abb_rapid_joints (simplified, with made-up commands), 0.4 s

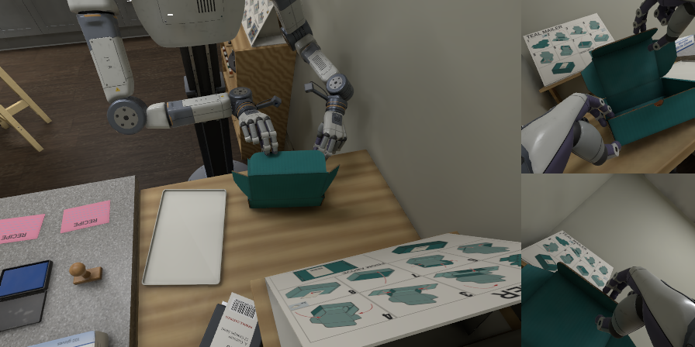R joints 31 3 -92 95 -70 -89 90, 460 127 209, 90 6 -43, 43 3 90, 37, tips 15 21 125, 23 74 125, 4 71 123, -10 40 66, -22 39 59. L joints -30 23 19 113 79 -42 -39, 399 304 85, 32 -40 -86, -90 17 -41, 36, tips 15 -22 124, 26 -76 126, 5 -70 125, -10 -41 66, -21 -39 59. Torso joints 886. Base. Camera 899 -7 747, -57 15 -81, 23 97 2
T_ROB_R: MoveAbsJ [31.1,3.1,-92.1,94.9,-70.3,-88.7,89.7], v10, fine, tool0;
T_ROB_R: g_MoveTo 36.6;
T_ROB_R: Set_thumb [14.9,21.3,124.6];
T_ROB_R: Set_index [23.2,74.4,125.4];
T_ROB_R: Set_middle [4.1,71.3,123.3];
T_ROB_R: Set_ring [-9.8,40.5,65.7];
T_ROB_R: Set_little [-21.6,39.4,59.1];
T_ROB_L: MoveAbsJ [-29.9,23.5,18.9,113.4,79.0,-41.7,-38.7], v10, fine, tool0;
T_ROB_L: g_MoveTo 36.2;
T_ROB_L: Set_thumb [15.1,-21.8,124.1];
T_ROB_L: Set_index [26.1,-76.0,126.1];
T_ROB_L: Set_middle [4.8,-70.0,124.8];
T_ROB_L: Set_ring [-9.9,-40.5,65.8];
T_ROB_L: Set_little [-21.3,-39.2,59.5];
Set_torso [885.8];
Set_base [0.0,0.0,0.0];

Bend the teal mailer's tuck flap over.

T_ROB_R: MoveAbsJ [33.7,17.2,-85.6,116.6,-47.5,-80.1,80.9], v300, fine, tool0;
T_ROB_R: g_MoveTo 35.4;
T_ROB_R: Set_thumb [14.8,20.7,124.5];
T_ROB_R: Set_index [23.3,72.2,125.7];
T_ROB_R: Set_middle [5.5,71.3,125.5];
T_ROB_R: Set_ring [-9.8,40.4,65.5];
T_ROB_R: Set_little [-21.4,39.4,58.9];
T_ROB_L: MoveAbsJ [-19.1,35.0,19.2,113.0,73.7,-51.2,-23.2], v300, fine, tool0;
T_ROB_L: g_MoveTo 35.2;
T_ROB_L: Set_thumb [15.1,-22.1,124.7];
T_ROB_L: Set_index [20.0,-64.8,124.0];
T_ROB_L: Set_middle [8.9,-78.6,126.8];
T_ROB_L: Set_ring [-10.0,-40.6,65.5];
T_ROB_L: Set_little [-20.9,-39.2,59.3];
Set_base [-0.1,0.0,0.0];
